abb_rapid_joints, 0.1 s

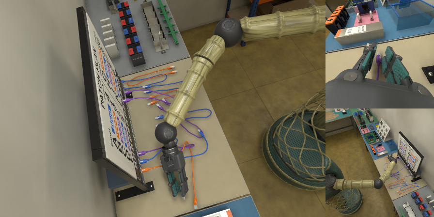R joints 81 35 83 67 -32 -43 129, 970 -70 864, 20 84 -51, 83 -42 -37, 25. Torso joints 619. Base. Camera 981 39 1757, -11 -46 -88, -89 43 -12
MoveAbsJ [81.4,34.7,83.2,67.2,-32.5,-43.1,128.5], vmax, fine, tool0;
g_MoveTo 24.6;
Set_torso [619.1];
Set_base [0.0,0.0,0.0];

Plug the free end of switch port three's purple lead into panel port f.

MoveAbsJ [81.2,34.4,83.1,66.8,-32.3,-43.3,128.3], vmax, fine, tool0;
